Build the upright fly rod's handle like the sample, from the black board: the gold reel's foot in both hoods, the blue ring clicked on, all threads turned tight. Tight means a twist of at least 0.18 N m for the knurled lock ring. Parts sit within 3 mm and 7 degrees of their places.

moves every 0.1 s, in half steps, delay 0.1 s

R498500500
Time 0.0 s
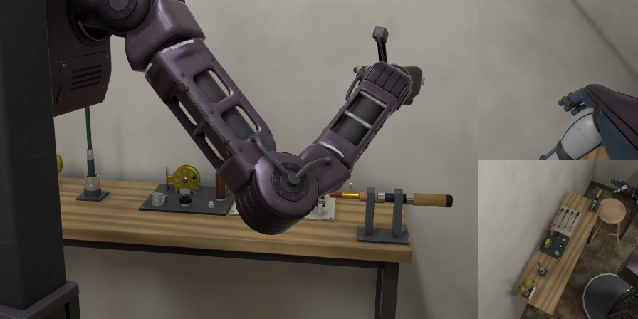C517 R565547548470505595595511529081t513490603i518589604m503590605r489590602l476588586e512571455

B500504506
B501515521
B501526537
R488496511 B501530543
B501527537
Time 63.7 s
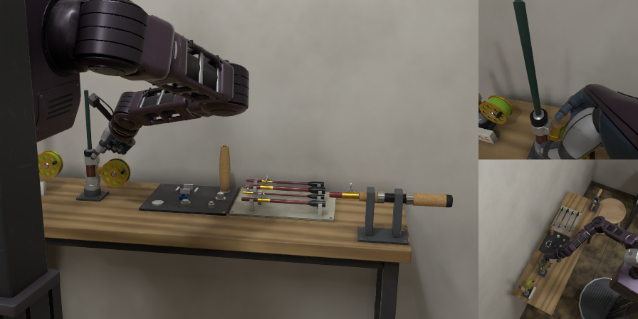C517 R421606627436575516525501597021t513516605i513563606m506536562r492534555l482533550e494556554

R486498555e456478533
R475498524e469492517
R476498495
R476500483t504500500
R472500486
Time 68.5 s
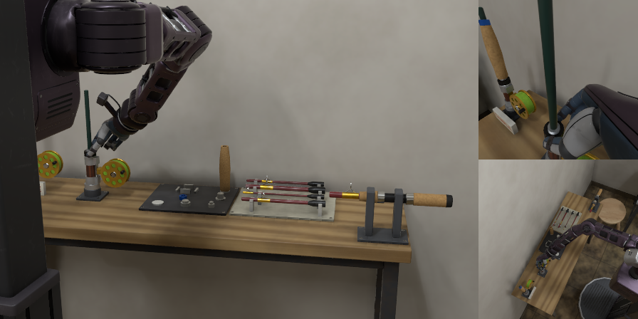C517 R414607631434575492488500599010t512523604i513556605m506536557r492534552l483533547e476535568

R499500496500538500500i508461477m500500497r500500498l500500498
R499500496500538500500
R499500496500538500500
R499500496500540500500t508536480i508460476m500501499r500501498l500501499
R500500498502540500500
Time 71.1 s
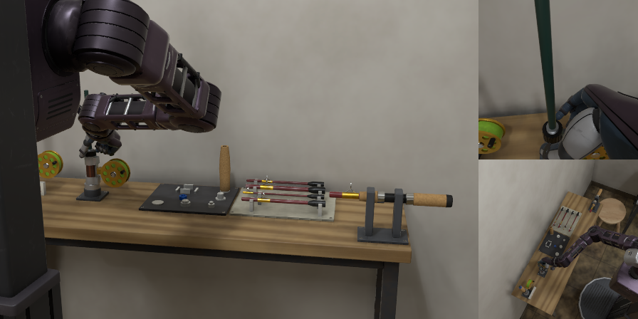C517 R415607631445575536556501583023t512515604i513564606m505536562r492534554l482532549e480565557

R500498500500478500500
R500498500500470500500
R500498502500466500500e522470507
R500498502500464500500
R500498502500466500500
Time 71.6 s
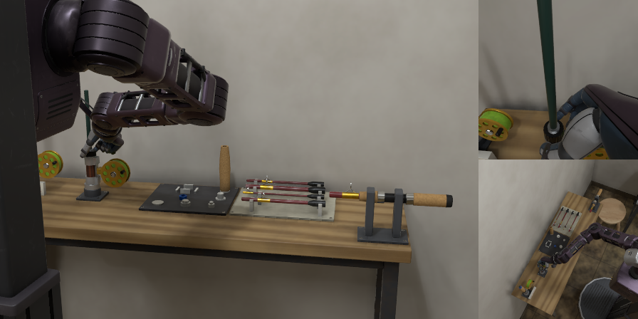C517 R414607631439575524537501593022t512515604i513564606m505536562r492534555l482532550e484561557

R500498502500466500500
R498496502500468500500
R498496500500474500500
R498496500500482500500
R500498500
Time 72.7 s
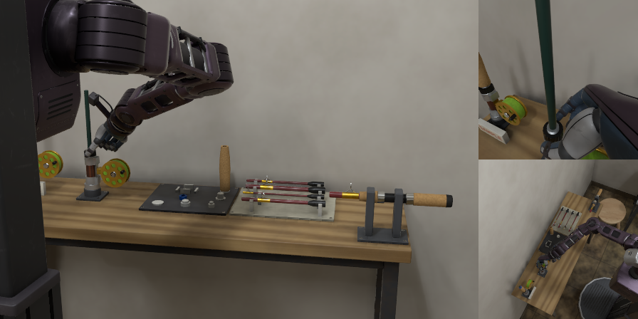C517 R415607631434575504506501600017t512518604i513560606m505536562r492534555l482532550e486549562

Ri500498499
Rt500504500i500499499
Rt501507499i501490498
Rt502522493i503474491m500500498r500501498l500501498
Rt504535484i507462481m501500497r500500497l501500498
R498500498500502500500t505538480i509461477l501500498
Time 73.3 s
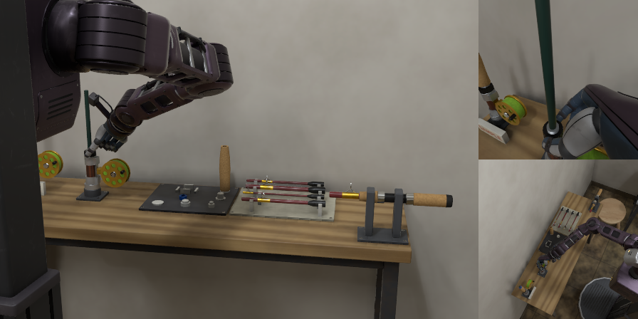C517 R415607631434575504506501600011t513522604i512556605m505536561r492534554l482533549e486549562

R497500497500512500500t505539479i509461477m500500497r500500498l501500498e504520491
R497500495500524500500r500500498
R497500495500530500500m500500497r500500498l500500498
R497500497500532500500t505537480i509460476r500500498l500500498
R497500497502532500500
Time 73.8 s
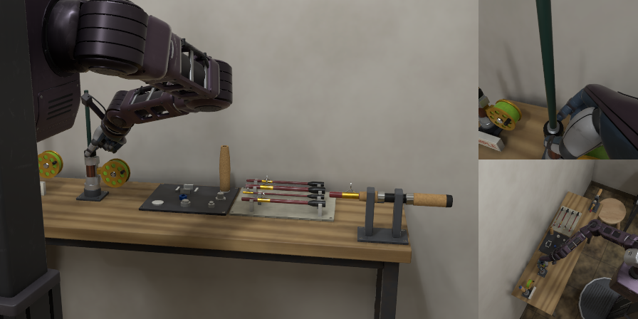C517 R415607631436575514523501597010t511524604i513557605m505536557r492534551l483533546e486556559

R497500497502532500500t507536481m500500497r500500498l500500498
R498500498500532500500
R500500498500530500500
R500500498500520500500m500501499r500501499l500501499e485510499
hold
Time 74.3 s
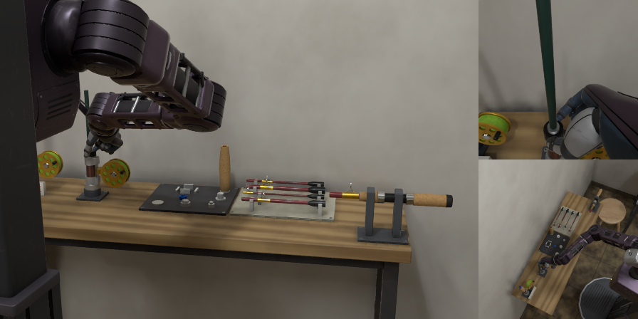C517 R415607631441575531547501588009t508525603i513557605m506536553r492534549l482533544e483564556

hold
R500502500502502498500t512535481m500501500r500501499l500501499
hold
hold
hold
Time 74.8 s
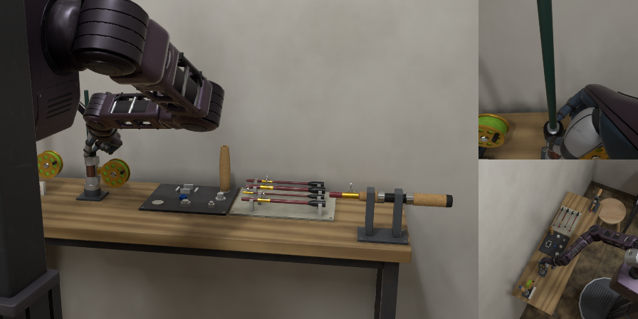C517 R415607631443575532549500587010t509525603i513557605m506538553r492535547l482535543e482564556

Rt506519493i503477491
R502500500t499500500i500499500
Rt500498500i500503500
Rt500497500i500505500
Rt501492500i500508500m500499502r500500501l500500501
Rt503491501i500506500m500499505r500498503l500499502
Rt503494501i499502500m500498506r500499505l500498505
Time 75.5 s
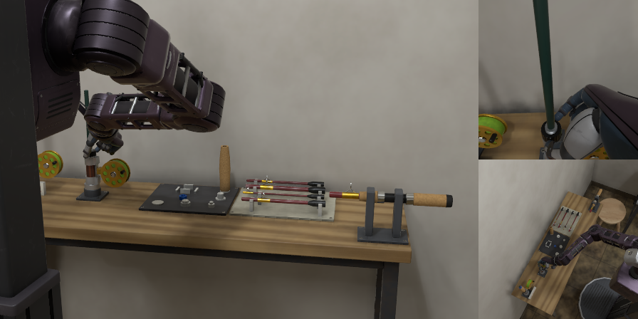C517 R415607631443576532549500587020t509518604i513563606m506537554r492535548l482535543e482564556

Rt503498501m500499506l500499503
Rt502501500m500500504r500500502
Rm500501503r500500502l501500501
R498500498500498500500t500499500i500501500
R498502500500492498500t500499500l500500501
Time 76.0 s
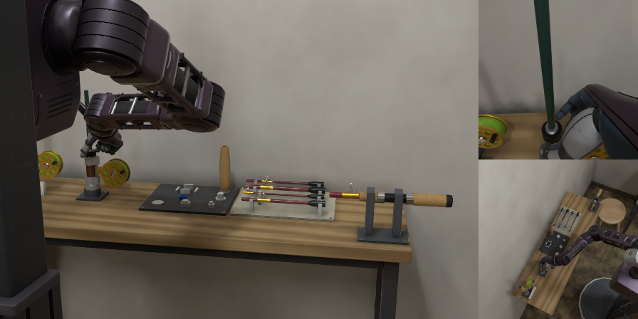C517 R415607631443575532549500587023t512515604i512564606m506537562r492534553l482533547e482564556

R498504500499486494500r500500502l500500501
R498504500498478490500l500500501
R497506503495472489500l500500501
R497506503495470487500l500500501
R497508503497470486500l500500501
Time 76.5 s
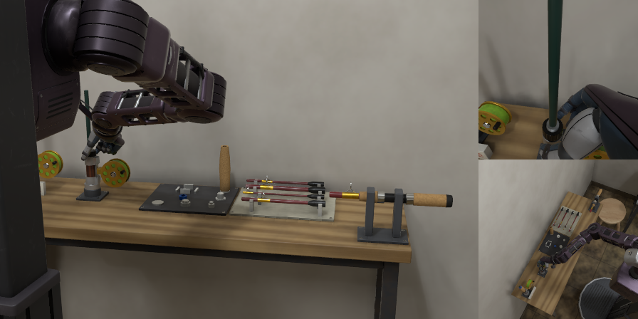C517 R415609631443580520533500594024t512514604i512565606m506537562r492534555l482533549e483561558

R496508501497468486500l500500501e497458521
R498506500495470489500
R498504502496476491500
R498502502498482492500
R498500500499490496500
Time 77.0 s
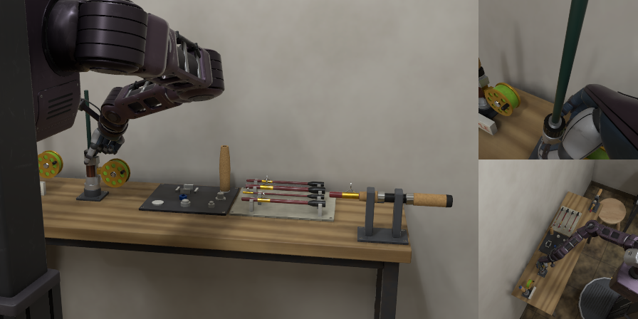C517 R415611631449586505509500600024t512514604i512565606m506537562r492534555l482533550e482551563

R498498498500496498500
hold
hold
R500500498t500505500i500494500
R500502498
Ri500494500
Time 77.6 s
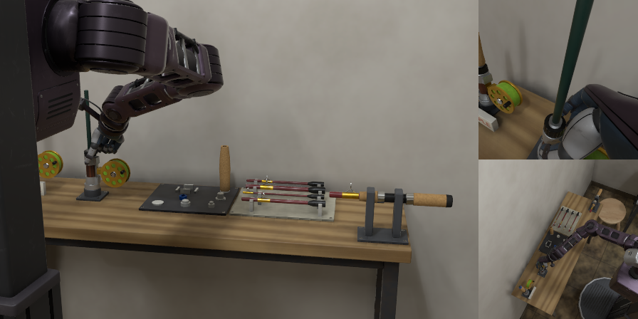C517 R415611632450586503506500600023t512515604i512564606m506537562r492534555l482533550e481549563

R500500498t500504500i500494500
Rt500504500i500494500
Rt500504500i500498500
Ri501494498
Rt501511497i502486496m500500498r500500499l501500499
R498500498500494500500t502518495i503479493m500500497r500500497l501500498
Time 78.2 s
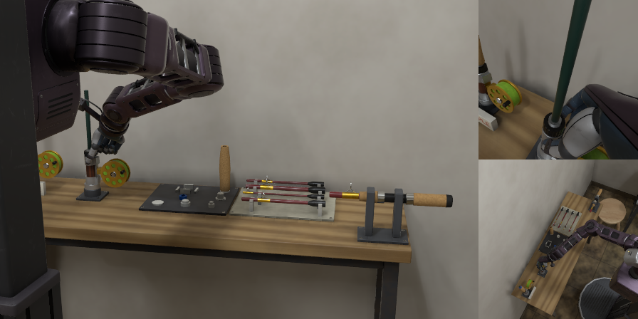C517 R415611631450586503506500600015t512520605i512558606m506537562r492534555l482533550e481550563

R498498498500490500500t502520493i504478492
R498498498500488500500t502520494i504478492m500500497l500500498
R498498498500490500500r500500498l500500498
R498496498502492500500t500513496i500484495m500500497r500500498
R500498498t501516495i501482494r499500498l501501498
